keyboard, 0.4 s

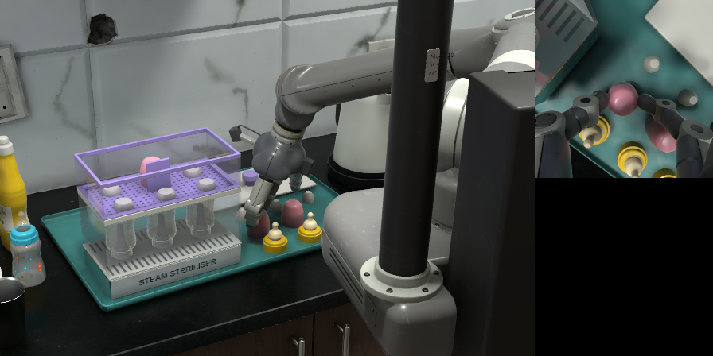R -9 819 1518, -27 95 14, 36 -3 93, 33, tips 0 -30 176, 30 119 162, 0 26 178, -30 120 161. Base. Camera 874, 0 44 90, 100 -1 0

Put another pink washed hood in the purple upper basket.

> a1 r66 x15 index 0 -4 3 ring 0 -5 4
